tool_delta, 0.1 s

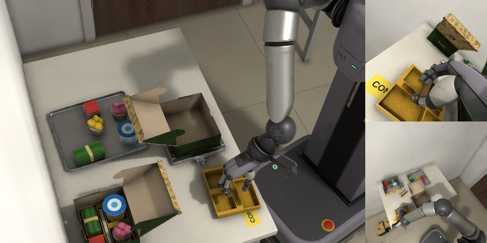R 181 1259 678, 3 99 -16, -97 -1 -26, 28, tips 13 19 105, 20 60 105, 5 60 105, -9 34 56. Base. Camera 1311, 3 82 57, 100 -4 0

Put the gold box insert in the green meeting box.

R497497502502499500501t500500500i500500500m500500500r500500500 B500500500
